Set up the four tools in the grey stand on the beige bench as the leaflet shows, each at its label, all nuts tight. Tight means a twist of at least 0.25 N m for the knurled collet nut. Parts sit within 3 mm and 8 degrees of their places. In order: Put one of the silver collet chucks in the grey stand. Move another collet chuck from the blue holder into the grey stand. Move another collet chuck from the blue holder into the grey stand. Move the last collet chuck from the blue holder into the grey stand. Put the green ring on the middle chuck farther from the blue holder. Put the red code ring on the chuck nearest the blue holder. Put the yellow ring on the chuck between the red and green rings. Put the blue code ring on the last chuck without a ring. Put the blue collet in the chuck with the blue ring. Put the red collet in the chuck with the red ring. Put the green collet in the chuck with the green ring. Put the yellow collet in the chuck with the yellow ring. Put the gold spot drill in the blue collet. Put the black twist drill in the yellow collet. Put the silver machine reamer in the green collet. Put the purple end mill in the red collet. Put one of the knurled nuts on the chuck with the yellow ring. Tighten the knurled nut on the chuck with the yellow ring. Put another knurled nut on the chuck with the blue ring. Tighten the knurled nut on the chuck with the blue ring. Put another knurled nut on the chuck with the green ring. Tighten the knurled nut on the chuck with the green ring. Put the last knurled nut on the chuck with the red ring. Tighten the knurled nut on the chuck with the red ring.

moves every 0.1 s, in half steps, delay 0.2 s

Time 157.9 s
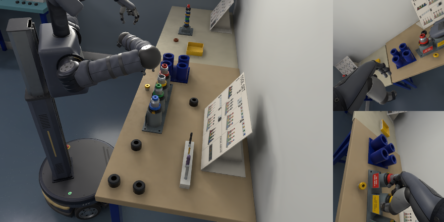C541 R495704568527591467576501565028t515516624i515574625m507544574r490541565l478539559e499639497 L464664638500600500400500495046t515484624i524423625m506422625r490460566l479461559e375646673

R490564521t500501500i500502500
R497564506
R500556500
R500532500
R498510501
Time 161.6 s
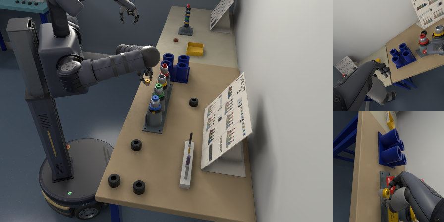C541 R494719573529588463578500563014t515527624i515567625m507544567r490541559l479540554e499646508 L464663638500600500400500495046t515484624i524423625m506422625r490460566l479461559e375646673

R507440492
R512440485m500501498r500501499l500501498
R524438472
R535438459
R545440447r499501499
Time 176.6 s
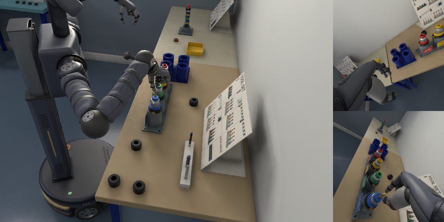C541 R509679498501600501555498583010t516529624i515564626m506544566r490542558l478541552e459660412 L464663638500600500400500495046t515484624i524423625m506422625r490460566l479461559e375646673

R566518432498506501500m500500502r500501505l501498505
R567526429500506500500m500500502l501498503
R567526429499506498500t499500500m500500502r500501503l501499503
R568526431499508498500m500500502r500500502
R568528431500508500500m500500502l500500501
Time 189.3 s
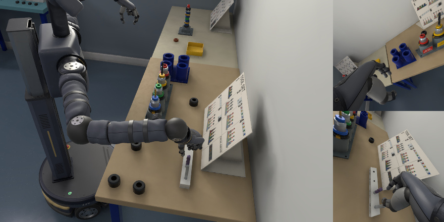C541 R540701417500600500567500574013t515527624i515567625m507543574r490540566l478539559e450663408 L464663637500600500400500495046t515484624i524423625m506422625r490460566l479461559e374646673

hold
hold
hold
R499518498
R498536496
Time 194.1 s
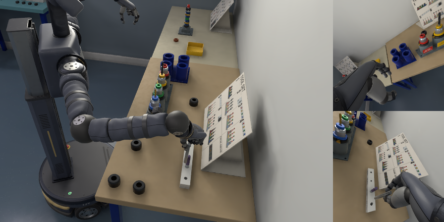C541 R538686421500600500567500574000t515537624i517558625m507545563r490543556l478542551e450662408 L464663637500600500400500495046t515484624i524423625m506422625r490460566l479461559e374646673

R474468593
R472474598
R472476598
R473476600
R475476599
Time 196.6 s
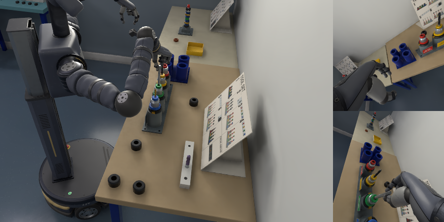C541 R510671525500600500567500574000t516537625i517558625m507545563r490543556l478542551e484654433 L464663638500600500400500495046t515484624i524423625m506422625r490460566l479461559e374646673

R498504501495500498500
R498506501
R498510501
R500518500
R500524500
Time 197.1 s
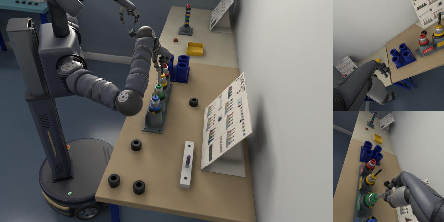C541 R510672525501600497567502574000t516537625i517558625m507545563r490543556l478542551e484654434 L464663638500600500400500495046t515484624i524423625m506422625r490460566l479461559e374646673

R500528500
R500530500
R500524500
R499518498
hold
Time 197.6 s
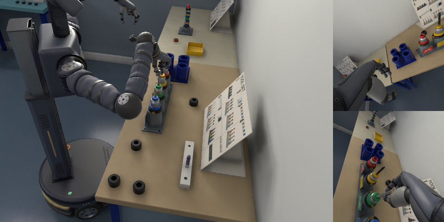C541 R510679525501600497567502574000t516537625i517558625m507545563r490543556l478542551e484657432 L464663638500600500400500495046t515484624i524423625m506422625r490460566l479461559e374646673

R500502500
hold
hold
Rt501505499i500495499
R500498500t500499500i500499500
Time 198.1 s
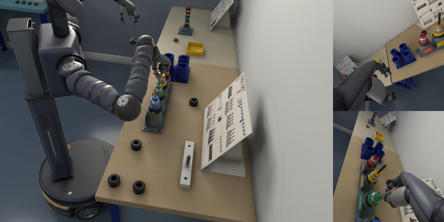C541 R510681525501600497567502574000t516537625i517558625m507545563r490543556l478542551e483658432 L464663638500600500400500495046t515484624i524423625m506422625r490460566l479461559e374646673

R498496501t500498500i500501500
R498492501t500497500i500503500
R500468500t500497500i500504500
R501444497501500502500t500492500i499508500m500500502r500499502l500499501
R504432487503500501500t500491500i499507500m500497504r500496504l500500503e497476499
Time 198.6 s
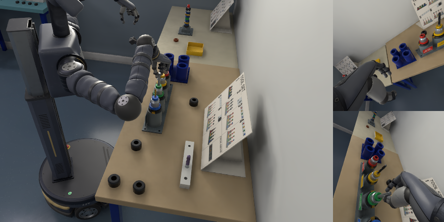C541 R510678525501600497567501574004t515534625i516561626m507545563r490543556l478542551e484657433 L464663638500600500400500495046t515484624i524423625m506422625r490460566l479461559e374646673

R510434468504500500500m500499508r500499505l500499503e485478488
R519464441m500499507r500499503l501498506e467500463
R526502419m499500506r500500502e453518448
R532530409m499500502r500501504l500500503
R533540408m500500502r500501504l500500502
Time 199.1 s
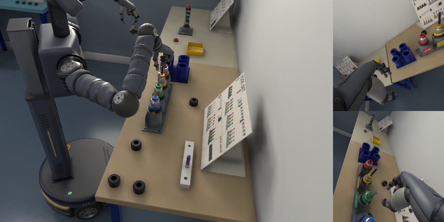C541 R513666516500600500567500574015t515525625i515568626m507543571r490541561l478540556e477655426 L464663638500600500400500495046t515484624i524423625m506422625r490460566l479461559e374646673

R532542409m500501502r500500502
R530540410r500499501
R530540410r500499501
R532542409l501500501
R532542409r500500501
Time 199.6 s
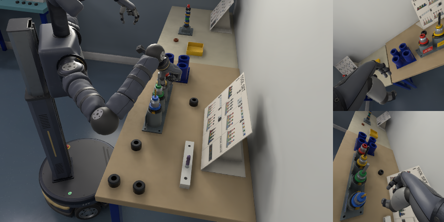C541 R522677491500600500567500574016t515525625i515569626m506543574r490541565l478539559e461661413 L464663638500600500400500495046t515484624i524423625m506422625r490460566l479461559e374646673

R533540411r500500501
R531540412500500500500
R530540410
R532542409
R532542409
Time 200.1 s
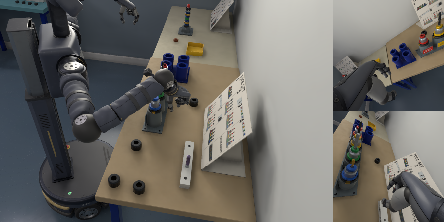C541 R530688466500600500567500574016t515525625i515569626m506544574r490540566l479539560e450663408 L464663638500600500400500495046t515484624i524423625m506422625r490460566l479461559e374646673

R530540410
R530540410
R530542410
R530542415
R522544439
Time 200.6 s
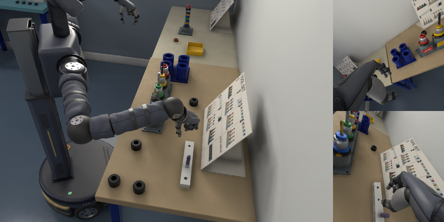C541 R539699441500600500567500574016t515525625i515569626m506544574r490540566l479539560e448663408 L464663638500600500400500495046t515484624i524423625m506422625r490460566l479461559e374646673

R513546464
R505528484
hold
hold
R502516499
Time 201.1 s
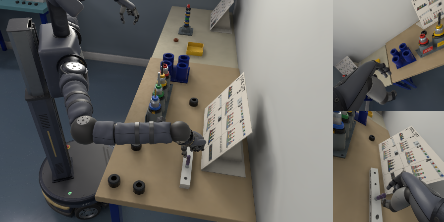C541 R543709428500600500567500574016t515525625i515569626m506544574r490540566l479539560e451664409 L464663638500600500400500495046t515484624i524423625m506422625r490460566l479461559e374646673

R503534496
R503540496
R502536499
R499522503
R498508501
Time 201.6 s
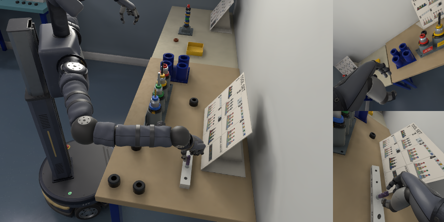C541 R544716428500600500567500574016t515525625i515569626m506544574r490540566l479539560e451664409 L464663637500600500400500495046t515484624i524423625m506422625r490460566l479461559e374646673

hold
hold
Rt500506500i500495500
Ri500494500
Rt500506500i500494500
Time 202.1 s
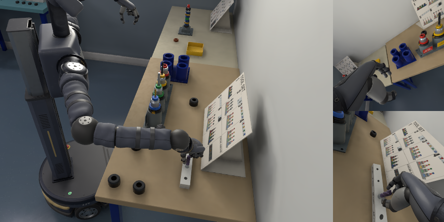C541 R543718428500600500567500574012t515527625i516566626m506544574r490540566l479539560e451664409 L464663638500600500400500495046t515484624i524423625m506422625r490460566l479461559e374646673

Rt500506500i500494500
Rt499505500i500494500
Rt500505500i501493500
Rt500504498i501495498
Rt501508497i501492497m500500498r500500498l500500498
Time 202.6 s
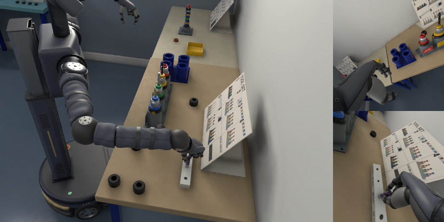C541 R543718428500600500567500574004t515533625i515560627m506544574r490540566l479539560e451664409 L464663638500600500400500495046t515484624i524423625m506422625r490460566l479461559e374646673

Rt501511496i501490496m500500497r500500497
Rm500500497l501500497
Rm500500497r500500497
R500498500i502490497m500500497r500500497l501500497
R500496500t501511497m500500497
R501490502i502489497m500500497r500500497l500500498
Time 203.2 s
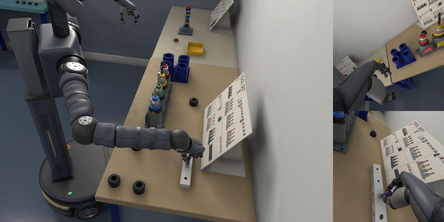C541 R543718428500600500567500574003t515534624i516559626m506544570r490540562l479539557e451665409 L464663638500600500400500495046t515484624i524423625m506422625r490460566l479461559e374646673

R500482500m500500497l500500498
R500472500i501489496m500500497r500501497l500500498
R500460500
R498444505m500500497r500501498l500501498
R498436513
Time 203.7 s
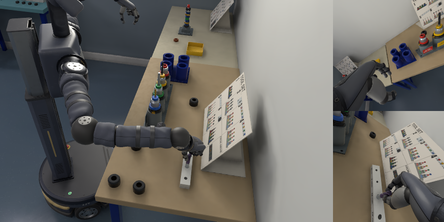C541 R544713428500600500567500574003t515534624i516559626m506544566r490541558l479539553e451664409 L464663638500600500400500495046t515484624i524423625m506422625r490460566l479461559e374646673

R495438525
R492444540m500501499r499501499l500501499
R488454560
R487464579
R484470591
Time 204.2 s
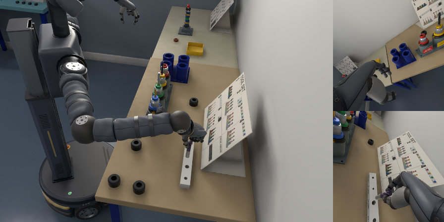C541 R542698435500600500567500574003t515534624i516559626m506545563r490542557l478541551e451663409 L464663637500600500400500495046t515484624i524423625m506422625r490460566l479461559e374646673

R483474597
R482474600
R482474600
R482474600e530494514 Le502500499
R483474597e533490516
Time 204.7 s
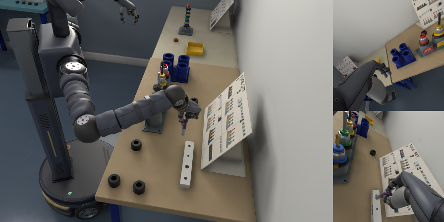C541 R538690461500600500567500574003t515534624i516559626m506545563r490542556l478541551e455663410 L464663638500600500400500495046t515484624i524423625m506422625r490460566l479461559e374646673

R484472599
R482476600
R482474600
R482474600
R482474600e553484540
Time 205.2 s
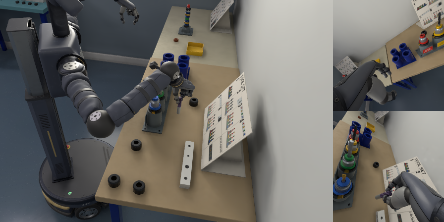C541 R533683488500600500567500574003t515534624i516559626m506545563r490542556l478541551e467662417 L464663638500600500400500495046t515484624i524423625m506422625r490460566l479461559e374646673

R481474598
R481474598
R482474600
R482474600
R482474600
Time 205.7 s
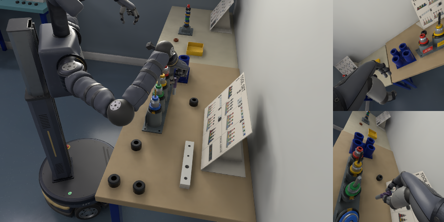C541 R528677515500600500567500574003t515534624i516559626m506545563r490542556l478541551e483657431 L464663638500600500400500495046t515484624i524423625m506422625r490460566l479461559e374646673

R482474600e546468575
R483472597
R481474598
R482476600
R484474599
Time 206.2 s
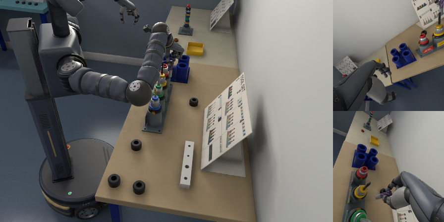C541 R524669542500600500567500574003t515534624i516559626m506545563r490542556l478541551e495649453 L464663638500600500400500495046t515484624i524423625m506422625r490460566l479461559e374646673

R483478597
R482496591e512478579
R485518580
R490540550
R496552522t502511497r500501499l500501500
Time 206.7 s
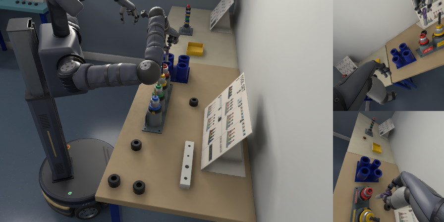C541 R519666569500600499567501574003t515534624i516559626m506545563r490542556l478541551e500644476 L464664638500600500400500495046t515484624i524423625m506422625r490460566l479461559e375646673

R498536505
hold
hold
hold
R499500498
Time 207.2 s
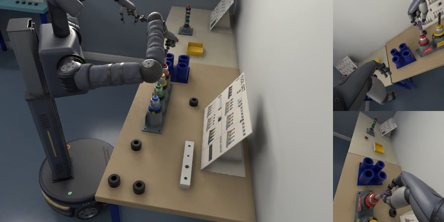C541 R518674574500600500567500574003t516534625i516559626m506545563r490543556l478542551e501647478 L464663637500600500400500495046t515484624i524423625m506422625r490460566l479461559e375646673

R501504497
R501508497498500501500
R499510498
R498516501
R500522500
